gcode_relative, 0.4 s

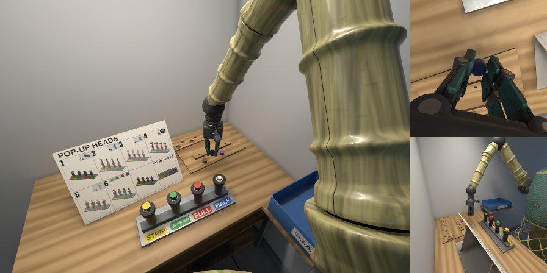R 679 -294 146, 1 -1 -100, 45 89 0, 22. Base. Camera 130 -33 711, 72 -30 -63, -38 -93 0

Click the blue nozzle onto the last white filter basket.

G91 G1 X-84.2 Y27.1 Z37.1 A0.2 B-0.2 C14.2 S12.5
